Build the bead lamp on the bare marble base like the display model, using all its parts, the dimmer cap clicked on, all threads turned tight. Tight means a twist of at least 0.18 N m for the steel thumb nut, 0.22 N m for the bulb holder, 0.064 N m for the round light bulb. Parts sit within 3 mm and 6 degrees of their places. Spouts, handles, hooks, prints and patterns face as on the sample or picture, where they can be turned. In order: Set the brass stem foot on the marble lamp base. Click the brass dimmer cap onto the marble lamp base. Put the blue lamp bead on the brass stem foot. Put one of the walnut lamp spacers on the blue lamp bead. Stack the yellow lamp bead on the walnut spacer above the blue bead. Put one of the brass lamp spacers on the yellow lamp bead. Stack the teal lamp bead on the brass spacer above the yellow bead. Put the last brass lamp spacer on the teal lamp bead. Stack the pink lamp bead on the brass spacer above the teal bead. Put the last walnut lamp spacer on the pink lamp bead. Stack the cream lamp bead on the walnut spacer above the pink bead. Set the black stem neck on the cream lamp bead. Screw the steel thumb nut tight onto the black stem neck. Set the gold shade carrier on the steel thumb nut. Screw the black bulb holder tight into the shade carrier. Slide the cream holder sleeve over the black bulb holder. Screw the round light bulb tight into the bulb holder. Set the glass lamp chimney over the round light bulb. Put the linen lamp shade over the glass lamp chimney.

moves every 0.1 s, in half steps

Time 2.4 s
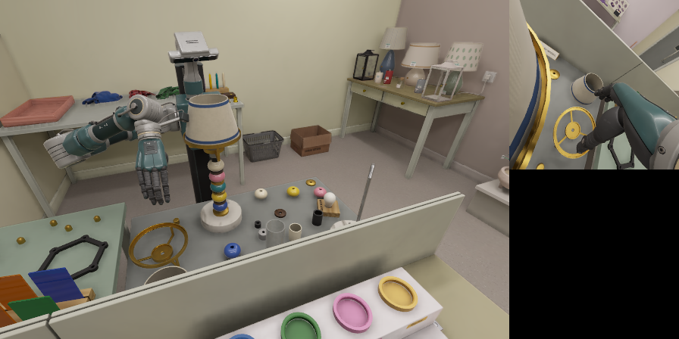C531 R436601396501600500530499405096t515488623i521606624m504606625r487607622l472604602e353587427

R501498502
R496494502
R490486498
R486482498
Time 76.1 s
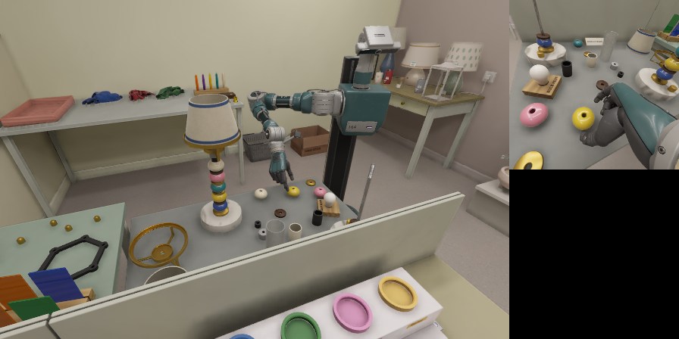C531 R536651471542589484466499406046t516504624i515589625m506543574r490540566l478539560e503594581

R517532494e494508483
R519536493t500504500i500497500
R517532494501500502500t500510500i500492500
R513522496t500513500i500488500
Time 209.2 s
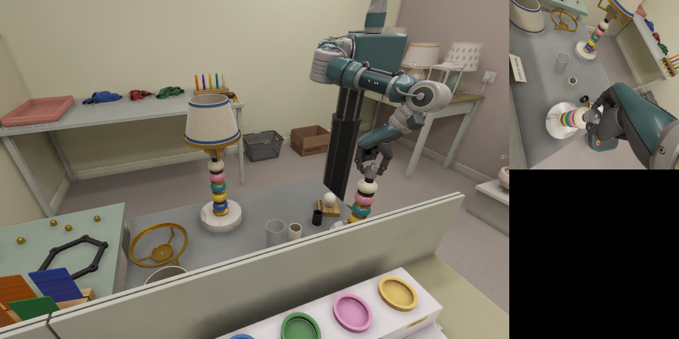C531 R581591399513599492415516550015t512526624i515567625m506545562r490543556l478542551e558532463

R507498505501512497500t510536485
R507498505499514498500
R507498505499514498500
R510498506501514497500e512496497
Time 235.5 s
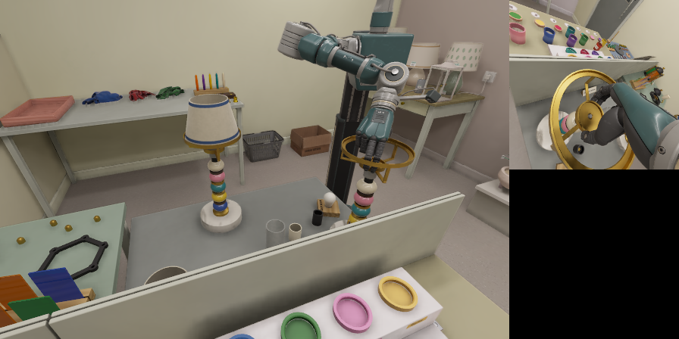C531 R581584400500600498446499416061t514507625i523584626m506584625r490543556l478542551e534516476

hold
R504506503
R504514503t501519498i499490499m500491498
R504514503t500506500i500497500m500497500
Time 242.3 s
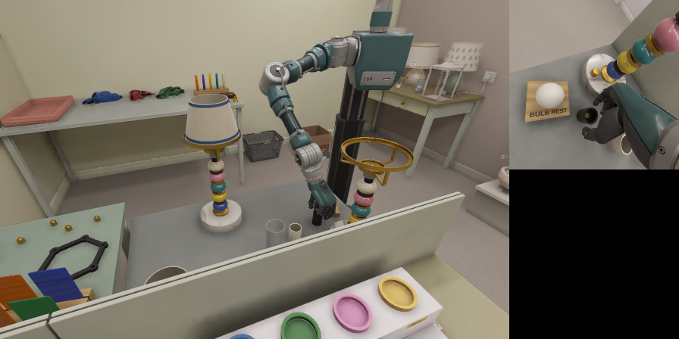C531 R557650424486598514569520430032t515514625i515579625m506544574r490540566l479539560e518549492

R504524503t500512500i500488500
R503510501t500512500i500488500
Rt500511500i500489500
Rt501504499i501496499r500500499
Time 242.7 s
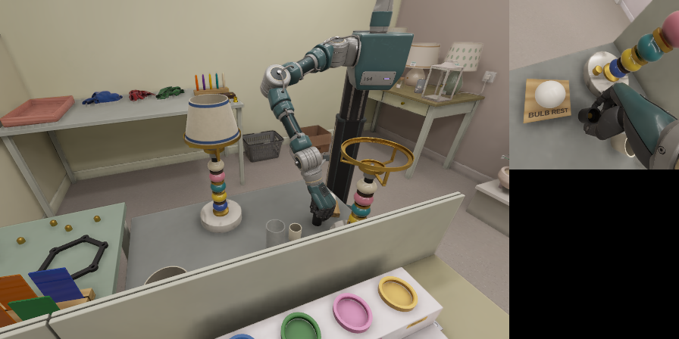C531 R557653424486598514569520430019t515523626i514570626m506543574r490540566l479539560e519551491

Rt501511497i502490497m500500497r500500497l500500497
Rt502517495i503484495l501500497
Ri502485496m500500497r500500497
R502496504t501518495i502482495m500500497r500500497l501501498
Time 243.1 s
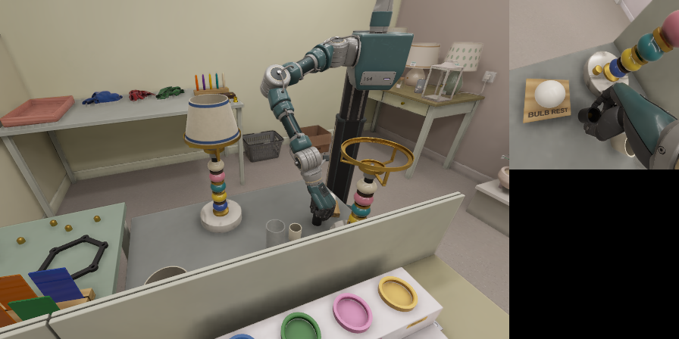C531 R557653424486598514569520430018t515524624i516570625m506543571r490540563l479539557e519551491

R500480504500496500500m500500497r500500497l501500498e496488500
R497460504500492500500m500500497r500500497l500500498
R489430505500480500500m500500497r500500497l500500498
R481408511500466500500
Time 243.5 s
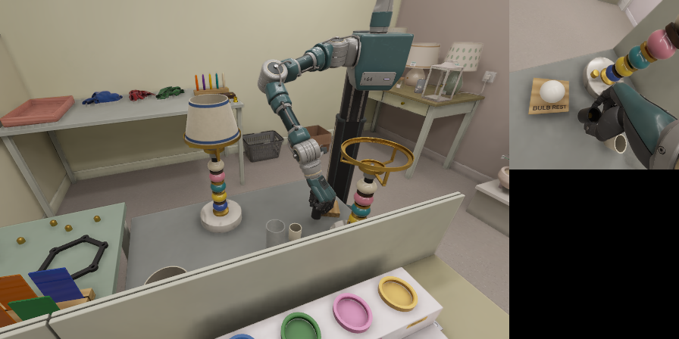C531 R556646425484598513574520436017t515524624i515570625m506544568r490540560l479540554e517547493

R472388516500452500500m500500497r500501497l500501498
R469378518500442500500e476458528
R470370517500436500500
R476368514502432499500m500501498r499501499l500501498
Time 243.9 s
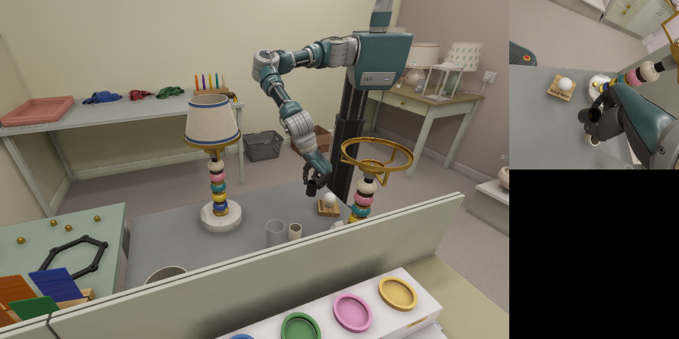C531 R549619428480598504594520473017t515524624i515570625m506544565r491541557l479541552e511538501

R481368511503432501500
R487366506503432501500
R498364501501432502500m500501499r500501499e514454478
R511366495500434500500e522448467
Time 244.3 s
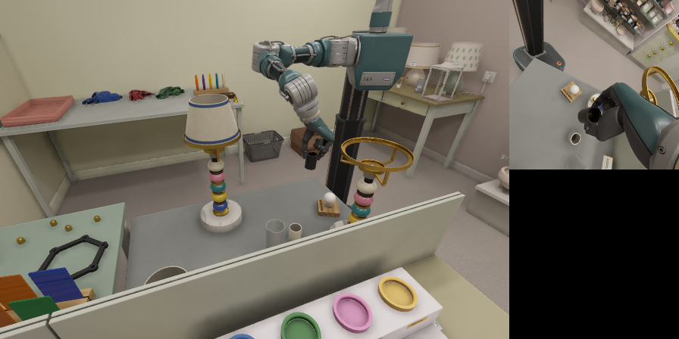C531 R546591429480598494596521521018t515524624i515570625m506545563r490542556l478541551e511530500

R527368487503436501500
R540374481503436501500
R554386469501434502500
R567402458501432502500
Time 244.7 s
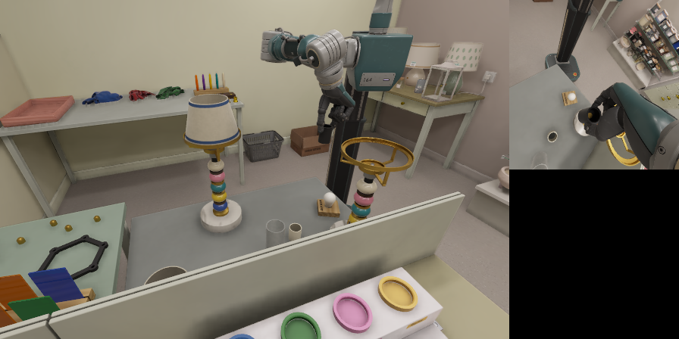C531 R555567423484598485576522562018t515524624i515570625m506545563r490542556l478541551e519521490

R576430447501430502500e593462412
R582460440501430502500
R582494435501432502500
R581522434500434500500
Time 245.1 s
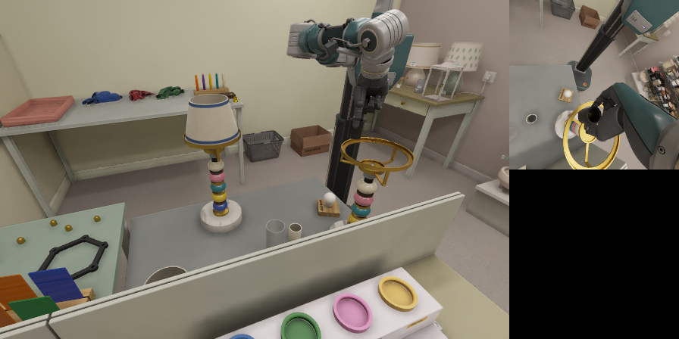C531 R571561410492598480537521590018t515524624i515570625m506545563r490542556l478541551e540516472

R570544439500442500500
R557556452498452501500
R535554472498470501500
R516542488498486501500e532516489
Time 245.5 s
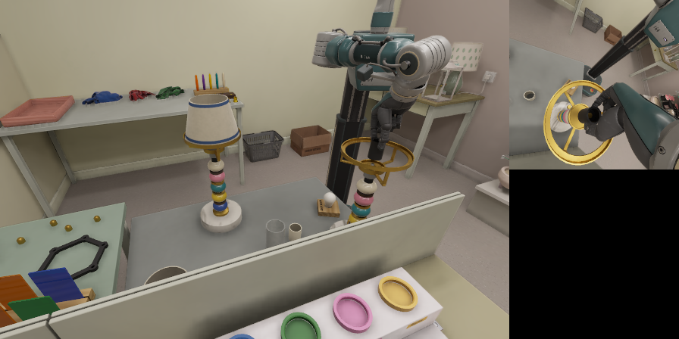C531 R582571400498598479509521597018t515524624i515570625m506545563r490542556l478541551e558521462

R504522498
R504506503
hold
hold
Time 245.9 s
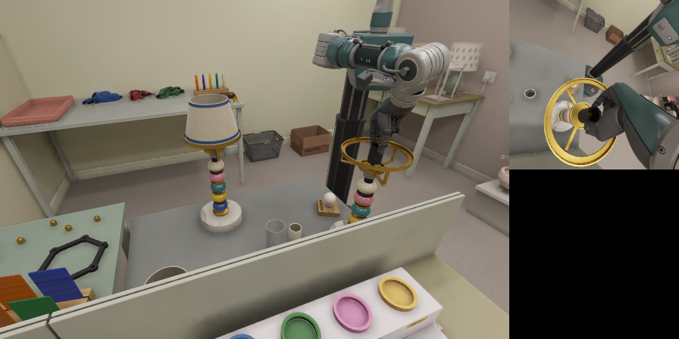C531 R582573400498598478509522597018t515524624i515570625m506545563r490542556l478541551e559522462

hold
hold
R501500502502498499500
R499504503506498499500
R499508503508500498500
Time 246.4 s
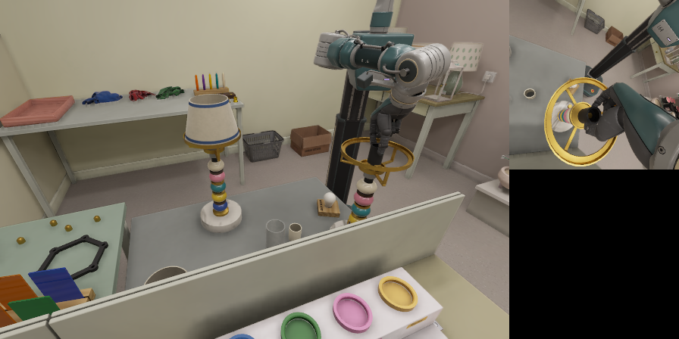C531 R581574400499598480508520598018t515524624i515570625m506545563r490542556l478541551e561522461

R502510504
R502510504
R503510505
R502510504
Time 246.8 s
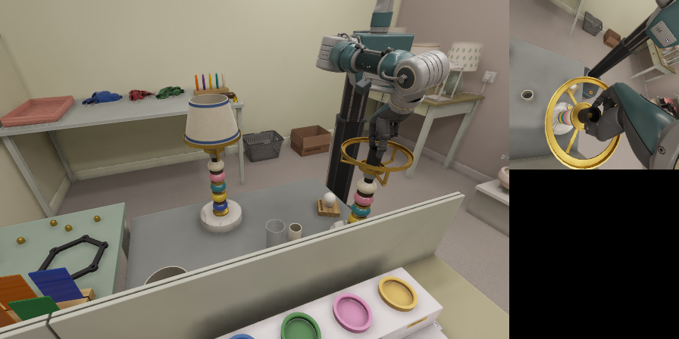C531 R581576400500598482508518598018t515524624i515570625m506545563r490542556l478541551e562524461

R504508503
hold
R502498504
hold
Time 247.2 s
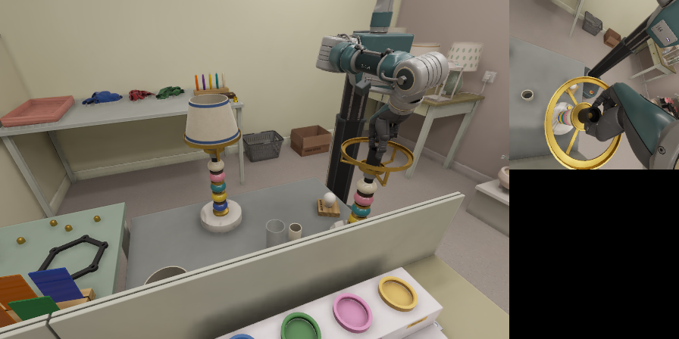C531 R581577400499598482508518598018t515524624i515570625m506545563r490542556l478541551e562524461

hold
hold
hold
R504500503
R504500503501512502500
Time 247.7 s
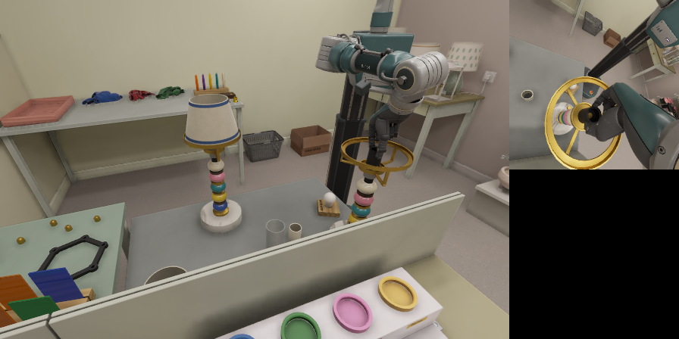C531 R581577400499598482509518598018t515524624i515570625m506545563r490542556l478541551e562524461

R505500502501540502500
R505500502498572501500
R505500502498600501500e455506513
R505500502498616501500
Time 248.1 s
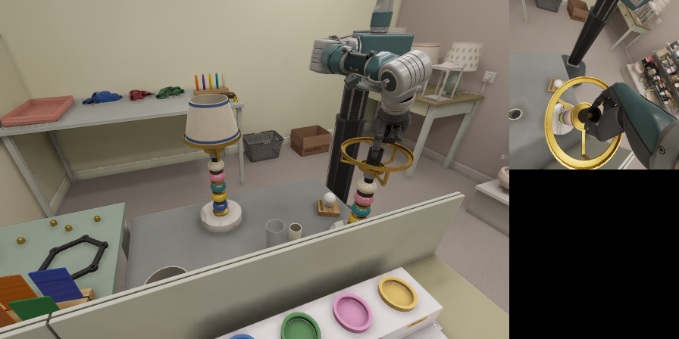C531 R581577400489598486560518578018t515524624i516570625m506545563r490542556l478541551e557525462

R506500499500624500500
R504500500497624499500e413500540
R504498500497624499500
R504498498497624499500e421486552
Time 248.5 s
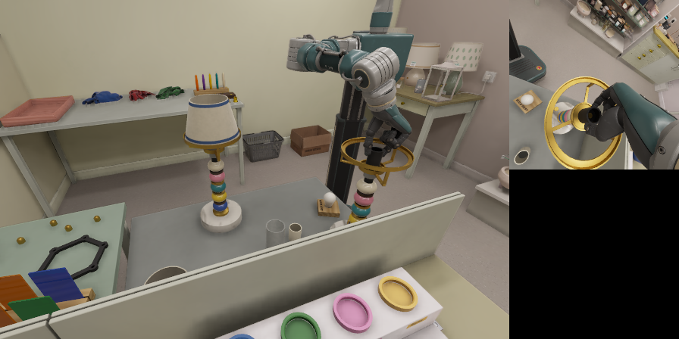C531 R582576400482598498598518504018t515524624i516570625m506545563r490542556l478541551e540525470

R504500498497622499500
R502498499497616499500t503518496r500501500e449470545
R502498499499608498500e468456536
R502500499499602498500e486446525
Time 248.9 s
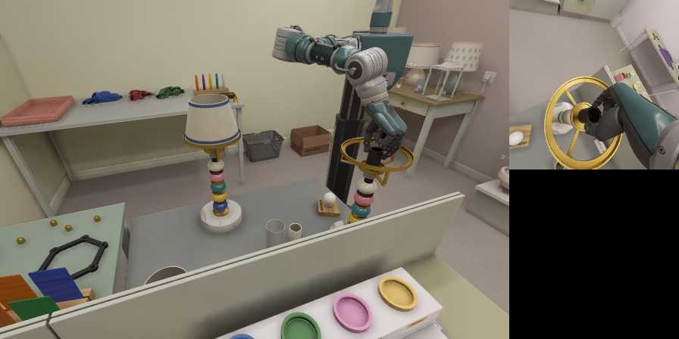C531 R582576400487599509577516438018t515524624i516570625m506545563r490543556l478541551e529519479

R502500499499600498500
R501500502498600501500
R501500502500600500500e523452497
R501500502500600500500e528466489
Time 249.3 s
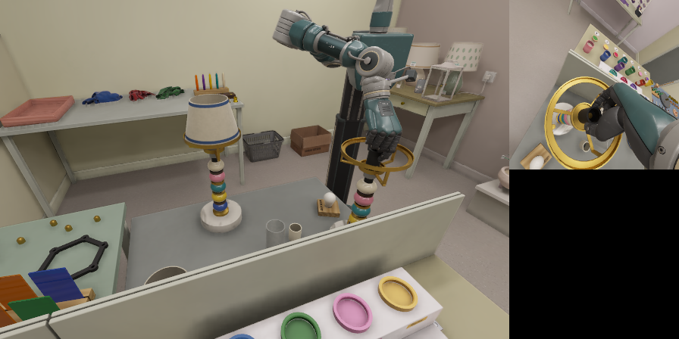C531 R582576400498599515511515402018t515524624i516570625m506545563r490543556l478541551e531508482

R501500502500604500500e528494480
R501500502500612500500
R500500504500620500500
R500500504501624502500e567488458
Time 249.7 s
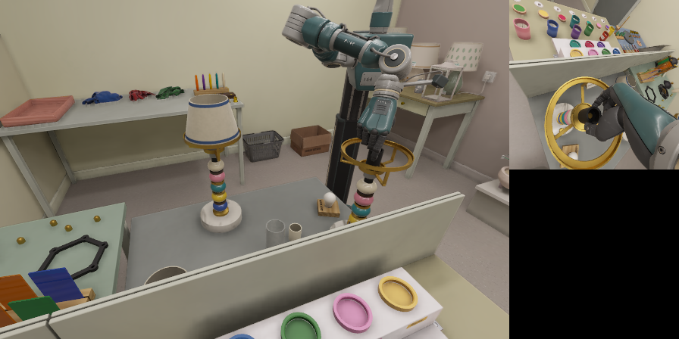C531 R582577400510599512446516417018t515524624i516570625m506545563r490543556l478541551e538505477

R500500504501624502500
R503500505501626502500
R503500505500626500500e572516460
R503500505500624500500
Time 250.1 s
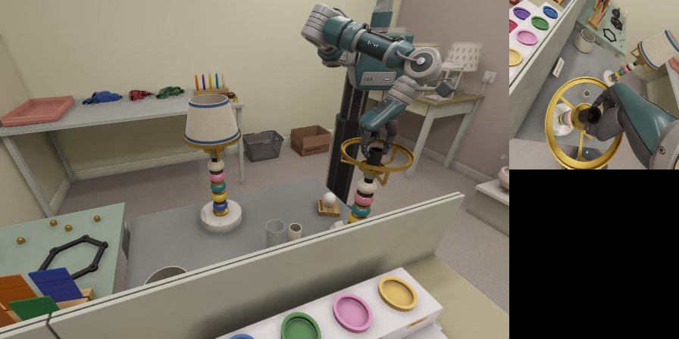C531 R581577400517599498401517500018t514524624i515570625m506545563r490543556l478541551e552506469

R504500507502624499500e568522467
R505500506502626499500e560530473
R505500506502622499500t503514497i501486497e550538475
R505500506502592499500t501505499i500494499e533536481
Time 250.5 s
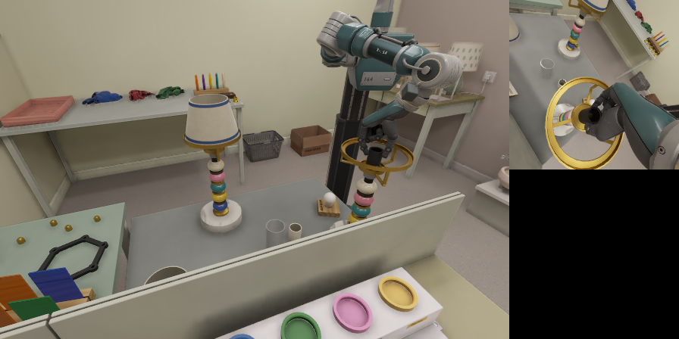C531 R581577400510598486435517574019t514524624i515570625m506545563r490543556l478541551e563511463

R507500505502558499500t500499500i501500500e533508490
R508502507501540497500t500498500i501501500e548474494
R506500504501534497500i500502500e562466499
R504496500501526497500t501498500i500502500e552482497
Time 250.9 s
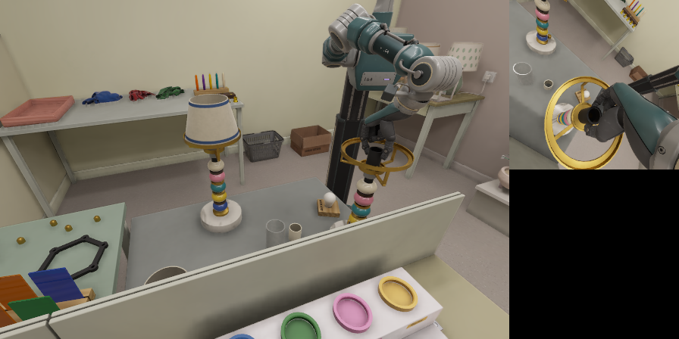C531 R581577400507598484459517590022t514521624i515572625m506545563r490543556l478541551e571507462

Rt501495500i500505500m500500501r500500501l500500501
R499498503500504500500t501494500i500506500m500499505r500499502l500499503
Ri500506500m500498507r500498506l501497504
Ri499502500m500498507r500499504l501498505
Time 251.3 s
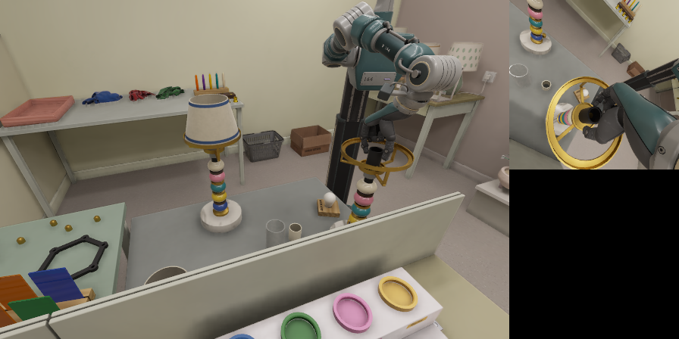C531 R581577399506598484463517591030t515516624i515578625m506544567r490542559l478540553e574506462

R503498505500484500500m500500506l500499503
R503500505500456500500m500500505r500498503l500500502e482498504
R501500506500426500500i500499500r500498504l500500502e459500507
R499500503500400500500e438508510
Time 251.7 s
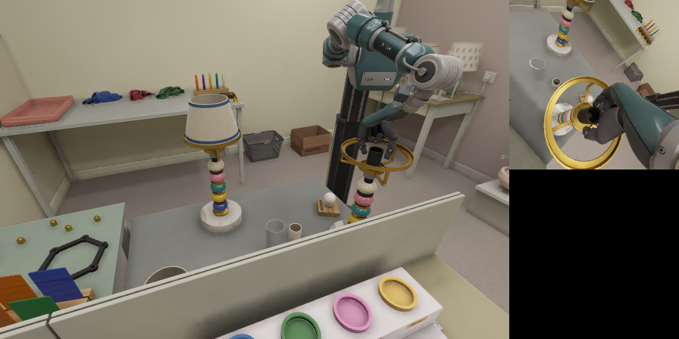C531 R581577400512598487432517571030t515515624i515578625m506543574r490539564l478539557e570505463

R499498498498386501500l501500502
R501498497498382501500r500501501e441490520
R505496497499380503500l500500502e436494525
R505498497501380502500l500500501
